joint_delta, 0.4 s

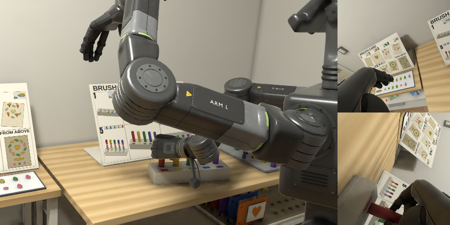R joints 93 1 -112 101 19 -104 42, 517 4 91, 58 -72 -38, 77 63 0, 8, tips 16 30 124, 15 60 126, 7 45 63, -10 43 56, -22 42 51. L joints 116 49 -61 91 -101 106 -142, 499 283 417, 0 0 -100, -100 0 0, 96, tips 15 12 123, 21 -106 124, 4 -106 125, -13 -107 122, -28 -104 102. Torso joints 238. Base. Camera -176 999 543, 55 -80 -25, -81 -58 8

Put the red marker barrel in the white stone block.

R490498492493491503505492t501508499i501491498m500500500r500500500l500500500 B500500500
